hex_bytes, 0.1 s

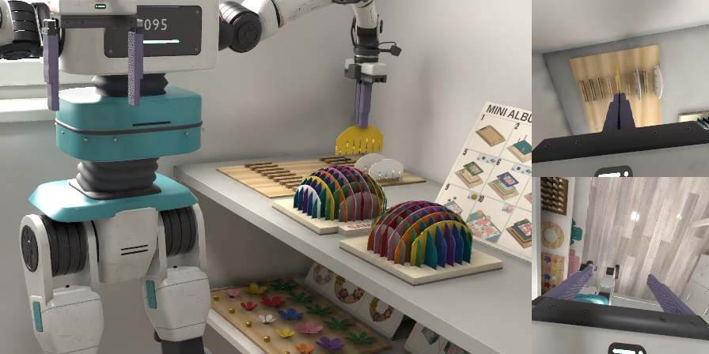R -267 248 1426, 0 100 0, -83 0 -56, 128. L 275 436 2323, 0 100 0, 48 0 -88, 1. Base. Camera 573, 1 25 97, 100 -4 0

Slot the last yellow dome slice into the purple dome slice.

8008008008008008000007EA8C2736800800800FFF800800800
